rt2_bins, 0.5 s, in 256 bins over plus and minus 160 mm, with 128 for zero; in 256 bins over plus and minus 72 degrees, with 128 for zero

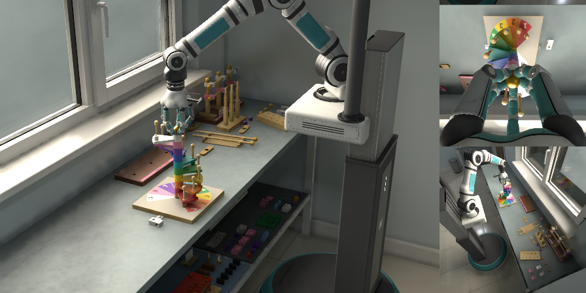R 492 384 1014, 0 -1 -100, 81 59 -1, 19, tips 0 -17 147, 17 -7 146, 12 12 147, -9 15 145, -18 -3 146. Base. Camera -553 2126 1865, 41 -81 -41, -89 -45 0

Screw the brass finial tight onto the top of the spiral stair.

0 127 128 128 128 129 68 249 128 128 128 128 129 128 127 129 128 127 127 129 129 126 127 128 128 128
